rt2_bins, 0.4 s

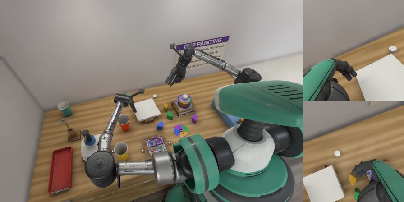R 585 91 212, -29 73 -62, 50 -44 -75, 84, tips 15 -3 125, 24 96 126, 6 96 126, -10 40 66, -22 39 60. L 549 330 115, 2 -26 -97, -100 -8 0, 60, tips 15 -9 124, 24 -84 125, 6 -84 125, -10 -40 66, -21 -39 59. Base. Camera -120 396 848, 67 -18 -72, -29 -96 -3

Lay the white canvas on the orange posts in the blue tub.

0 127 172 100 123 161 60 31 128 128 128 128 128 128 128 128 128 128 128 128 128 128 128 136 153 122 125 131 150 96 128 128 128 128 128 128 128 128 128 128 128 128 128 128 128 128 128 128
